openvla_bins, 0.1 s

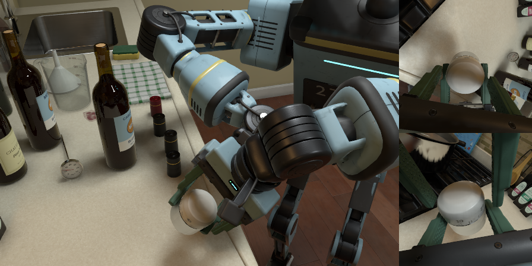R -14 135 589, -61 70 -37, -73 -68 -5, 61. L 6 116 562, -52 51 69, -61 -78 12, 78. Camera 574, 0 -79 -61

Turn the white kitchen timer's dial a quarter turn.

128 128 128 128 128 128 136 128 128 128 128 128 128 88
